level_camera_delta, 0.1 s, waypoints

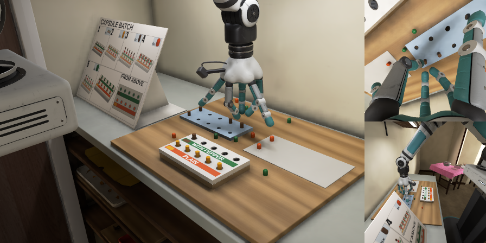R 124 385 877, 0 100 0, 73 0 68, 18, tips 0 -17 147, 109 -35 133, 10 14 146, -10 13 147, -113 -37 129. Base. Camera 451, -3 41 91, 100 8 0

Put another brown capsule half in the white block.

R500514500501501499501t500500499i504499496m500500500r500501499l500500500 B500500500
